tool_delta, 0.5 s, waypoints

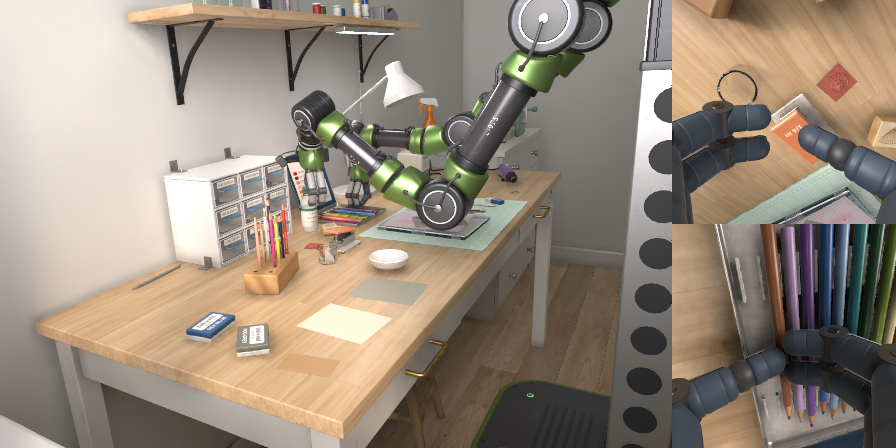R 46 439 1654, -13 97 -21, -52 -24 -82, 0, tips 0 -8 129, 12 8 130, -12 8 131. L -72 316 1254, 0 100 0, -23 0 97, 17, tips 0 18 130, 12 -17 131, -12 -16 130. Base. Camera 1188, -2 28 96, 100 6 0

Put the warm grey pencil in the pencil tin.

R500501496500500500512t500492500i500506500m500507500 L500500500500500500501t500500500i500500500m500500500 B500500500
